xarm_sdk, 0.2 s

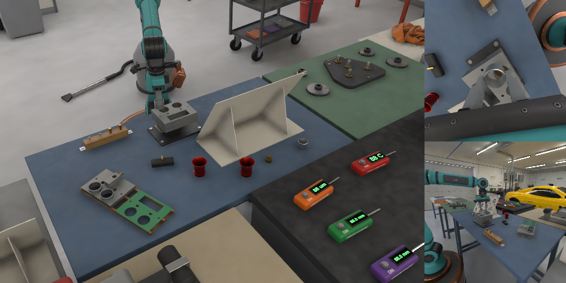R 523 2 159, 0 -1 -100, -100 -5 0, 38. Base. Camera 1905 -5 1030, -77 12 -62, 16 99 0
arm.set_servo_cartesian([522.5, 1.7, 158.7, -179.9, -0.6, -87.0])
arm.set_gripper_position(296)
base.move(0.0, 0.0, 0.0)

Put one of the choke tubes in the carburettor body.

arm.set_servo_cartesian([499.4, 18.5, 149.8, -180.0, -0.2, -87.2])
arm.set_gripper_position(0)
base.move(-0.1, 0.0, 0.0)
